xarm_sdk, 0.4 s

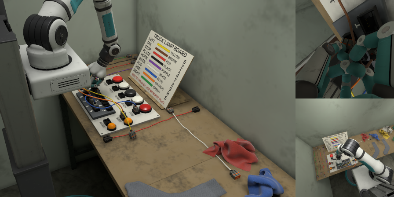R 277 334 80, -57 12 -82, -1 -99 -14, 7, tips 0 -9 146, 25 -9 108, -6 -4 133, -6 17 145, 20 6 93. Base. Camera -124 -1027 894, 41 73 -54, 87 -49 1
arm.set_servo_cartesian([277.1, 334.3, 80.0, -170.4, 34.1, 5.0])
arm.set_gripper_position(37)
arm.move_thumb(0.0, -9.3, 146.3)
arm.move_index(25.3, -8.7, 108.2)
arm.move_middle(-6.1, -3.9, 133.0)
arm.move_ring(-5.7, 16.9, 145.0)
arm.move_little(19.9, 6.3, 92.8)
base.move(0.0, 0.0, 0.0)

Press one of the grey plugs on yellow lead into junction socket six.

arm.set_servo_cartesian([277.8, 333.7, 77.0, -170.6, 33.9, 4.8])
arm.set_gripper_position(122)
arm.move_thumb(0.0, -25.1, 147.7)
arm.move_index(25.5, -8.1, 108.9)
arm.move_middle(-4.4, -5.4, 133.3)
arm.move_ring(-17.4, 21.4, 144.3)
arm.move_little(19.3, 6.6, 93.8)
base.move(0.0, -0.1, 0.0)
